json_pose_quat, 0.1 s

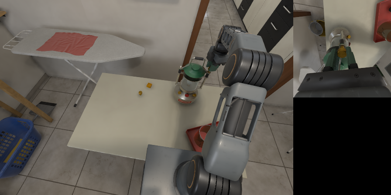R 615 -91 291, 0 0 -100, -95 -30 0, 24. Base. Camera 11 177 812, 56 8 -83, 15 -99 0
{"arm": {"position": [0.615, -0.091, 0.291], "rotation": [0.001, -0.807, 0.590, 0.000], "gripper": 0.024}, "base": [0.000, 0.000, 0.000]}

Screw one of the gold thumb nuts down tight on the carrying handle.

{"arm": {"position": [0.615, -0.092, 0.291], "rotation": [0.001, -0.635, 0.773, 0.000], "gripper": 0.000}}
